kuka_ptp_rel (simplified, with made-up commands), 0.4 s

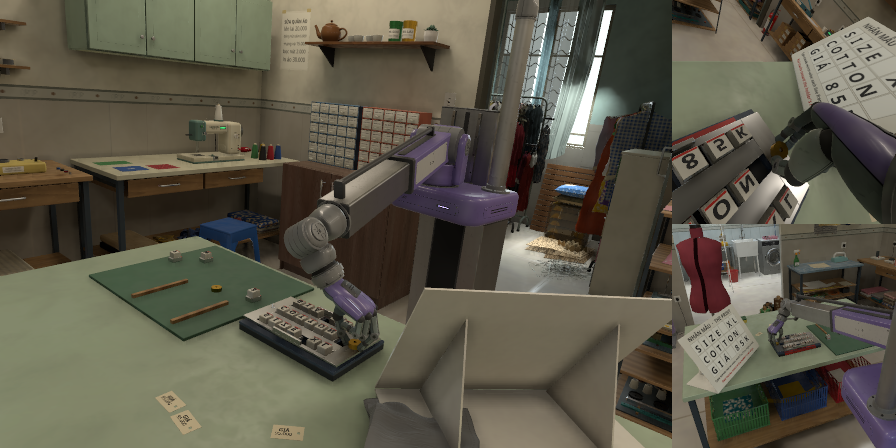R joints -17 80 308 36 -89 -105, 729 313 47, 0 -1 -100, -47 88 0, 17, tips 15 32 121, 24 65 123, 6 64 122, -8 31 76, -18 32 68. Torso joints 668. Base. Camera 1357 857 518, -68 -68 -27, -72 69 8

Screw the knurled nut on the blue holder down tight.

PTP_REL {A1 -0.84, A2 -1.23, A3 -82.8, A4 -2.59, A5 27.70, A6 36.75}
GRIP(1.7)
SET_thumb({thumb_x 1.8, thumb_y 7.7, thumb_z -4.0})
SET_index({index_x 0.1, index_y -5.7, index_z -1.3})
SET_middle({middle_x 0.4, middle_y -4.1, middle_z -2.2})
SET_ring({ring_x 0.2, ring_y -0.9, ring_z -3.1})
SET_little({little_x 0.1, little_y -1.2, little_z -4.4})
